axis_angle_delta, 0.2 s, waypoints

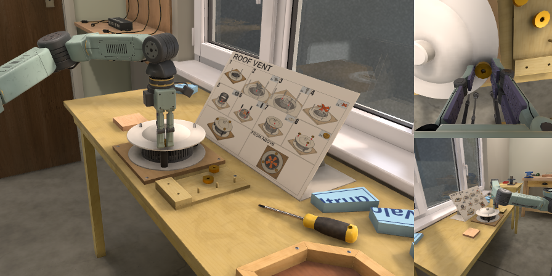R 699 -106 101, 0 0 -100, -15 -99 0, 28. Base. Camera 264 -1075 568, 47 79 -40, 86 -50 1

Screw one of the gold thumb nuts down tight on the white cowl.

position: 0.2 -0.1 0.0; rotation: -0.01 -0.01 -1.00 28.0; gripper: 1.6
base: 0.0 0.0 0.0
